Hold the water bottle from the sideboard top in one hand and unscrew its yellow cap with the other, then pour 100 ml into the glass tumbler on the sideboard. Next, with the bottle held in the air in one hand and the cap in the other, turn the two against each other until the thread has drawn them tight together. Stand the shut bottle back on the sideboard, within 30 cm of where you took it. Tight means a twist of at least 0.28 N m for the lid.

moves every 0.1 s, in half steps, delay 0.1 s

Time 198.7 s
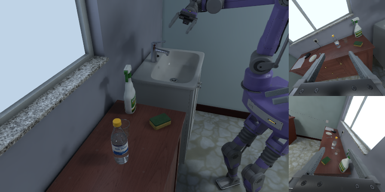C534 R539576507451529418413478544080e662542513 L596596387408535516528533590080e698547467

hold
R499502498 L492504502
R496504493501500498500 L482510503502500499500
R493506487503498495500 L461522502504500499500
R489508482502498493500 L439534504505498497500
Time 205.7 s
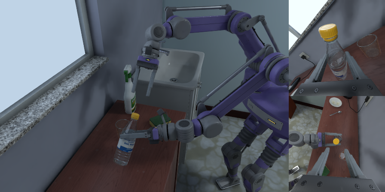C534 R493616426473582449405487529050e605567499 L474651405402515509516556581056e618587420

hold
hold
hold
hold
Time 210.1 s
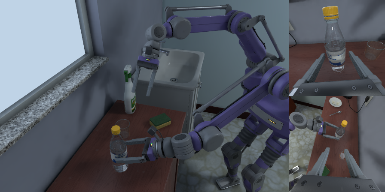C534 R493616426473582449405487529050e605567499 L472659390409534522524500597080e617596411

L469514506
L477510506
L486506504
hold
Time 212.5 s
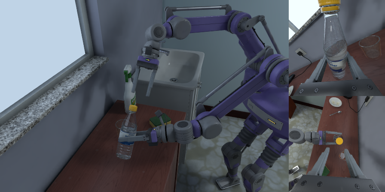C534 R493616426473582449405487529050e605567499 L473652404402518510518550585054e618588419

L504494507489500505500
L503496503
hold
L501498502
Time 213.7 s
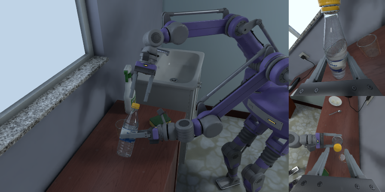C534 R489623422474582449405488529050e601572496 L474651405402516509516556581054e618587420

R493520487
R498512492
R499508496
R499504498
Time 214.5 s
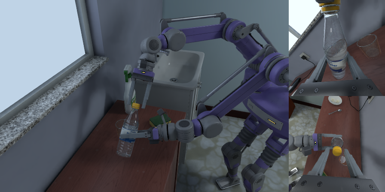C534 R488626419474582449405488529035e599575495 L474651405402515509516556581054e618587420

R501500502500500500466
hold
hold
hold
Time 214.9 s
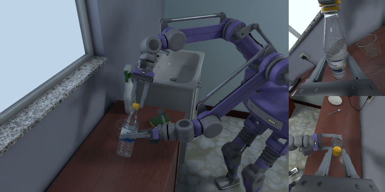C534 R488626420474582449405488529031e599574495 L474651405402515509516556581054e618587420

hold
R500500500505484511500
R500500500512466522500 L500498500499502498500
R500500500519448532500 L501500502
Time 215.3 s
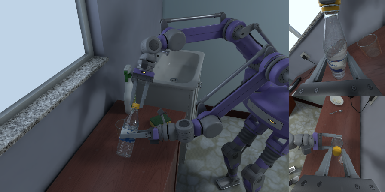C534 R488626420474582449404481518031e599575495 L474651405401515508515556581054e618587420

R502500499523432541500 L502500501499506496500
R502500499525422549500 L502500501498508494500
R500498500526418551500 L502498501497508495500
R500498500526416553500 L500498500497508497500
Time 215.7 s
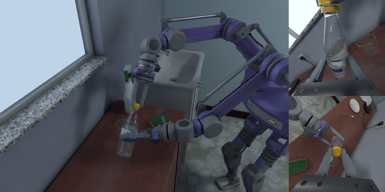C534 R488626420474582449421452461031e599575495 L474652405403519512521557580054e619587420

R500500500526416553500 L501500502499508496500
R500500500528416553500 L502500501499508496500
R500498500528414551500 L503500503498510494500
R500498500526414551500 L501498504497512495500
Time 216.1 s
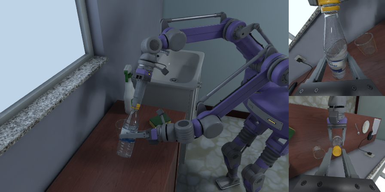C534 R488626419474582450474444421031e599574495 L474652406404522517527557578054e619587419

R501498502526416551500 L501498504497510497500
R502500499526416551500 L503500503497510497500
R502500499526414551500 L502500501497510495500
R501498498526414551500 L501500502497510495500
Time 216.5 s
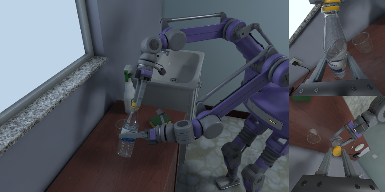C534 R488626420474582449554469422031e599574495 L475652406407527524536557573054e619587417

R502498499528414551500 L501500504497510495500
R502500499528414551500 L501500504497510497500
R502500499526416551500 L501498502497508497500
R502498499526416551500 L501498502495508497500
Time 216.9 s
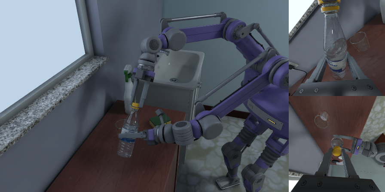C534 R488626420473582449594511469031e600574495 L475653406410531530543557570054e619588416

R502498499528414551500 L501498502495506497500
R502500499528414551500 L501500502497504497500
R502500499528414551500 L499500502498504499500
R502500499528416551500
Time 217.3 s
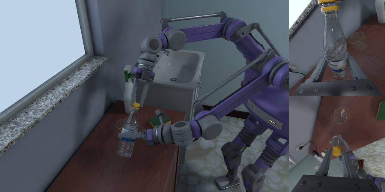C534 R488626420473582449586544526031e599574495 L475653407412534534547556568054e619589415

R503500497528418551500
R503500497524424545500 L499498498496500499500
R502500499522436536500
R500502500515458525500 L500498500
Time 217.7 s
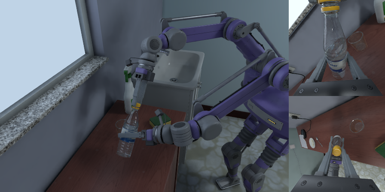C534 R488626420474582449532557576031e599574495 L475653407413534535549557566054e619590415

R500502500508476514500 L500498500500498500500
R502500499504488507500
hold
hold
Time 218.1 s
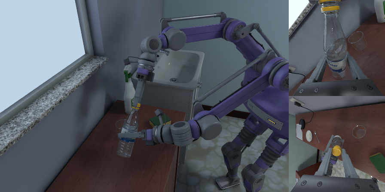C534 R488626420474582449519556581031e599574495 L475653407412534534548557566054e619589415

R501496502
R502488508
R506478513500498500500
R509472518 L500498500
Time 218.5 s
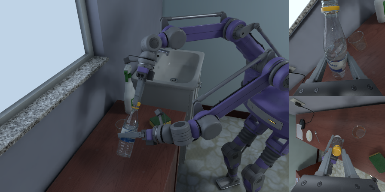C534 R489623421474582449518556581031e600573496 L475653407412534534548557567054e619589415

R512466522 L496500501498498501500
R514462523 L492502500496494501500
R511466520 L484504500494486502500
R508476516 L475506500490480503500
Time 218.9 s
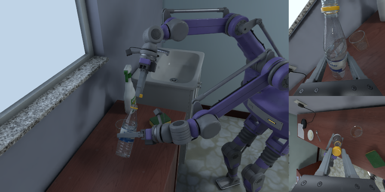C534 R491617425474582449518556581031e602570498 L473653407411535530546558567054e618590416

R504488509 L466510503488476501500
L461510500486472502500
L465508501488474503500
L471506501491478504500
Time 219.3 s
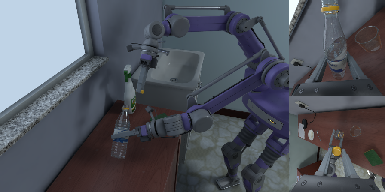C534 R492614427474582449518556581031e603568499 L465656407407535508531566569054e615593422

L482504501492486502500
L488500501494492502500
R500498500
hold
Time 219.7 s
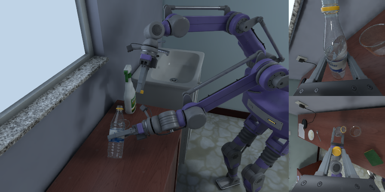C534 R492614427474582449518556581031e603568499 L462657407406534500525569568054e614595424

hold
hold
L499500496492502500500
L496504491484506500500
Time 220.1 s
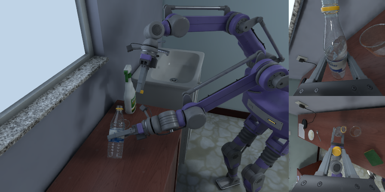C534 R492614427474582449518556581031e603568499 L462657407406534499525569568054e614595424

L492508486477508500500
L492510484473510501500
L492510484471510501500
L490512486471510499500
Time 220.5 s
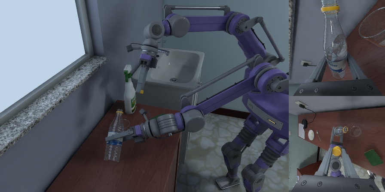C534 R492614427474582449518556581031e603568499 L460659404406534500529580553054e613598423

L489512489471510499500
L489512490469510500500
L490512492469510502500
L490510494471510501500
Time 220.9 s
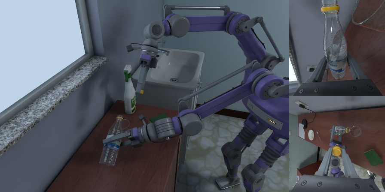C534 R492614427474582449518556581031e603568499 L457662401406534499532590528054e611605422

L491502496475510500500
L493494498479508499500
L496490499484506500500
L496490501488504501500
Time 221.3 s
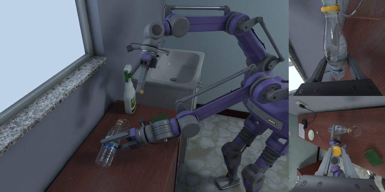C534 R492614427474582449518556581031e603568499 L455662400406534499534593511054e610608421

L498490501492502500500
L498490501492502500500
L498490501492502500500
L499492502494502500500
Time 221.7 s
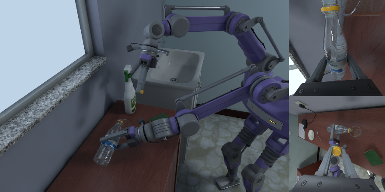C534 R492614427474582449518556581031e603568499 L455660400406534499534594504054e610608422

L499490502494502500500
L498490501492504502500
L498490501492504502500
L498492501494502500500
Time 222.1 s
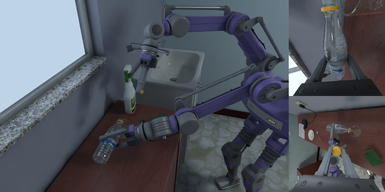C534 R492614427474582449518556581031e603568499 L454659400406534499534594498054e610608422

L499492502494502500500
L499492502494502500500
hold
L500496500498500501500
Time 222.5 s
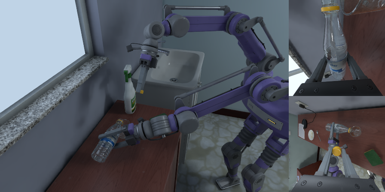C534 R492614427474582449518556581031e603568499 L454658401406535499535594494054e610608422

hold
hold
hold
hold
